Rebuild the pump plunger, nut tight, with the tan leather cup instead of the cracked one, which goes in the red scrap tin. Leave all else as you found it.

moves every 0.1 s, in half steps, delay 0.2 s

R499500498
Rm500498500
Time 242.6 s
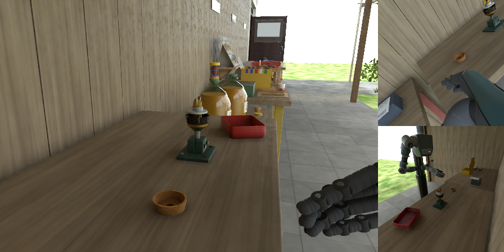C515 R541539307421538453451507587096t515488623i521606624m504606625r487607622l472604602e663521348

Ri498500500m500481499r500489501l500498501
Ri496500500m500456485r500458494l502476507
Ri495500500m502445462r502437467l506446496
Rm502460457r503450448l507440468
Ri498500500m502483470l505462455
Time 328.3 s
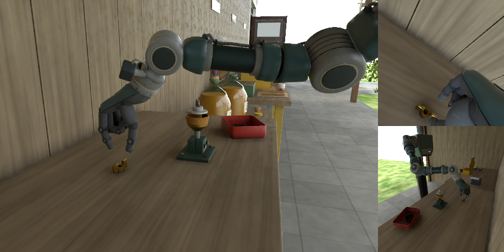C515 R465551403500600500407500538018t515524625i516570626m506543574r490540566l478539560e571505396

R501516497
R499532498500498500500
R501544496
R499540496
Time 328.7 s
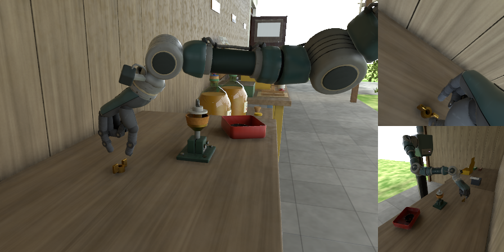C515 R465553403500600500408500538018t515524625i516570626m506543574r490540566l478539560e571506396

R501534497
R502522499
R501512497
hold
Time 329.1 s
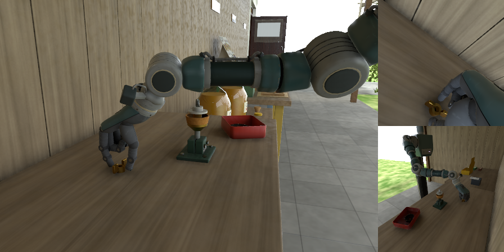C515 R465561403500600500407500537018t515524625i516570626m506543574r490540566l478539560e571507393

hold
Rt500504500i499497500
Rt500510500i500492500
Rt500513500i500488500
Rt500505499i500496499
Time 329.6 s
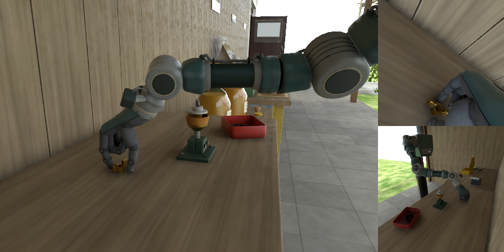C515 R465562403500600500407500537018t515523625i515570626m506543574r490540566l478539560e571507393

Rt501509498i501493498m500500498r500500499l500500499
Rt502513496i502489496m500500497r500500497l501500497
Rt502515495i502488496m500500497
Rm500500497r500500497l501501497
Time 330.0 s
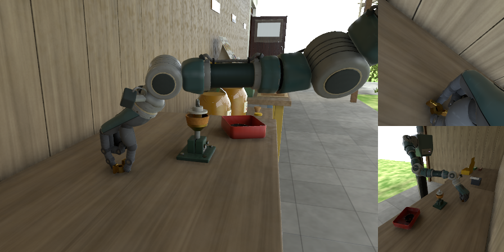C515 R465562402500600500407500537008t515530625i515562625m506543574r490540566l478539559e571507393

Rm500500497r500500497l501501497
Rt501514496m500500497
Rm500500497r500500497l500500498
hold
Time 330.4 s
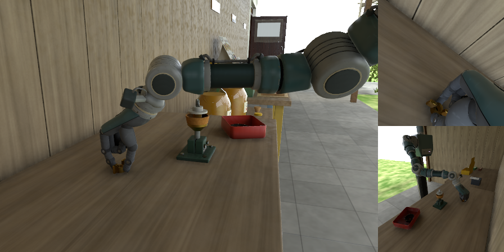C515 R465562403500600500407500537006t515531624i516561625m506543570r490540562l479540556e571507393

R502486499m500500497r500501497l500500498
R504462501
R515434508500504500500m500500497l500501498
R533414517500510500500i502488496m500501498r499501499
